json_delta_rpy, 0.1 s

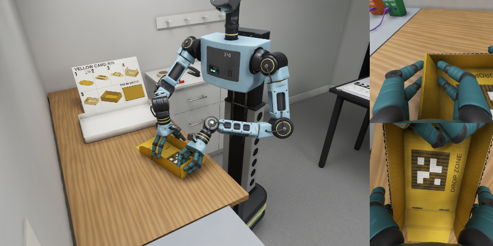R 471 -20 49, -1 13 -99, 100 8 0, 112, tips 19 -87 119, 19 86 119, -19 86 119, -19 -84 120. L 514 122 39, 83 5 -55, 2 -100 -7, 21, tips 18 18 131, 19 -20 131, -19 -19 131, -19 20 132. Base. Camera 1099 745 753, -60 -62 -50, -70 71 -4

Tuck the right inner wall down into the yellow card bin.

{"left": {"position": {"x": -0.8, "y": 0.7, "z": -0.7}, "rotation": {"roll": -1.1, "pitch": 4.0, "yaw": 0.0}, "grip": 0.15, "index": {"index_x": 0.0, "index_y": 1.7, "index_z": -0.3}}}
